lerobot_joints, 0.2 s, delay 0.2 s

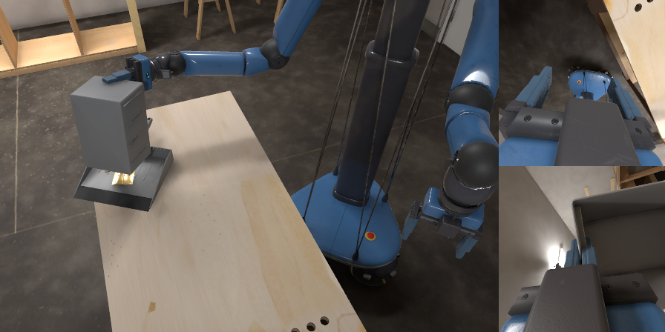R joints 54 18 81 95 -33 6, 564 -665 302, 93 -33 18, 20 4 -98, 7. L joints 0 50 66 0 -115 0, 684 215 257, 0 0 -100, 0 -100 0, 94. Torso joints 816. Camera 1232 62 950, -62 -28 -73, -41 91 0
{"right_j1.pos": 53.5, "right_j2.pos": 17.9, "right_j3.pos": 80.9, "right_j4.pos": 95.4, "right_j5.pos": -33.3, "right_j6.pos": 6.3, "right_grip.pos": 8, "left_j1.pos": 0.0, "left_j2.pos": 49.6, "left_j3.pos": 65.6, "left_j4.pos": 0.0, "left_j5.pos": -115.2, "left_j6.pos": 0.0, "left_grip.pos": 100, "t1.pos": 816.3}

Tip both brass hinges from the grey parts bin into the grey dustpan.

{"right_j1.pos": 52.9, "right_j2.pos": 18.6, "right_j3.pos": 90.9, "right_j4.pos": 68.4, "right_j5.pos": -44.0, "right_j6.pos": 28.1, "right_grip.pos": 1, "left_j1.pos": 0.1, "left_j2.pos": 49.6, "left_j3.pos": 65.7, "left_j4.pos": 0.0, "left_j5.pos": -115.2, "left_j6.pos": -0.1, "left_grip.pos": 100, "t1.pos": 816.4}
